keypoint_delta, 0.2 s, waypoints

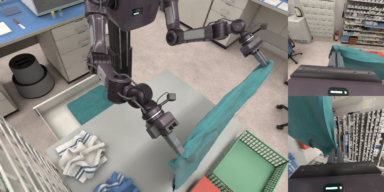R 146 540 212, 62 43 -65, 30 -90 -32, 5. L 596 541 639, 62 44 -65, -73 0 -69, 4. Base. Camera 1816, 5 79 61, 100 -7 0

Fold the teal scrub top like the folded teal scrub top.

R485511517497507502500499499 L484510516503505505496504499 B500500500
